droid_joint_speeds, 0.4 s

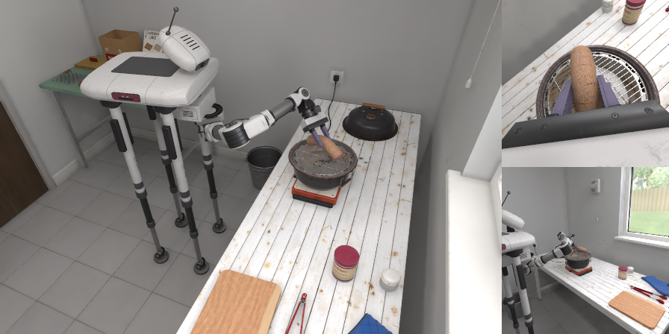R joints 55 114 -76 112 -110 100 94, 785 -53 254, 57 -47 -68, -63 -78 0, 41. Torso joints 455. Base. Camera 847 -1322 1118, -23 75 -62, 96 27 -4

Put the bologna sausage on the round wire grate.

[0.00, -0.02, -0.03, 0.03, -0.03, -0.01, 0.03, 0.63, 0.000, 0.000, 0.000, 0.000]
